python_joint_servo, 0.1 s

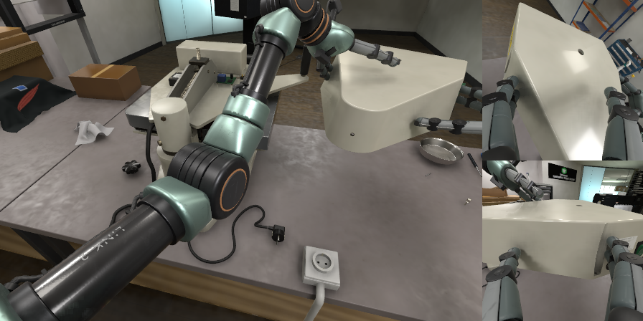R joints 36 44 99 91 -62 53, 649 -287 405, 70 69 -17, 71 -69 11, 126, tips 0 -75 145, 12 74 147, -12 74 147. L joints 77 -21 55 25 -85 93, 725 -113 448, 48 -68 -56, -55 -73 41, 126, tips 0 75 146, 12 -74 147, -12 -75 146. Torso joints 673. Camera 139 16 643, 73 17 -66, 22 -97 0
right.servo_j([0.629, 0.761, 1.720, 1.584, -1.077, 0.921])
right.gripper.move(0.126)
right.move_thumb(0.000, -0.075, 0.145)
right.move_index(0.012, 0.074, 0.147)
right.move_middle(-0.012, 0.074, 0.147)
left.servo_j([1.350, -0.368, 0.967, 0.438, -1.479, 1.615])
left.gripper.move(0.126)
left.move_thumb(0.000, 0.075, 0.146)
left.move_index(0.012, -0.074, 0.147)
left.move_middle(-0.012, -0.075, 0.146)
torso.move(0.673)

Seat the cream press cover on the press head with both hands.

right.servo_j([0.660, 0.717, 1.678, 1.620, -1.141, 0.848])
right.gripper.move(0.117)
right.move_thumb(0.000, -0.075, 0.146)
right.move_index(0.012, 0.046, 0.153)
right.move_middle(-0.012, 0.046, 0.153)
left.servo_j([1.337, -0.381, 0.963, 0.493, -1.460, 1.595])
left.gripper.move(0.117)
left.move_index(0.012, -0.047, 0.154)
left.move_middle(-0.012, -0.031, 0.153)
torso.move(0.700)
